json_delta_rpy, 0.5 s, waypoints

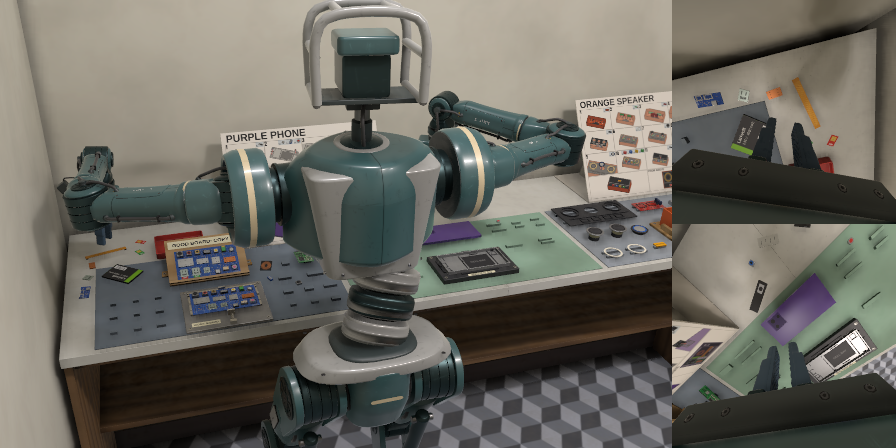R 401 -329 160, 1 1 -100, -49 -87 -1, 15. L 503 503 71, 3 7 -100, 90 -44 0, 23. Base. Camera -1133 382 953, 84 -24 -48, -27 -96 1

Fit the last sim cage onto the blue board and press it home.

{"right": {"position": {"x": 0.1, "y": 0.0, "z": 0.1}}, "left": {"position": {"x": -56.8, "y": 49.2, "z": -27.5}, "rotation": {"roll": -3.3, "pitch": 1.7, "yaw": -2.4}}, "base": {"forward": -0.2, "left": -0.1, "turn_left": 0.0}}
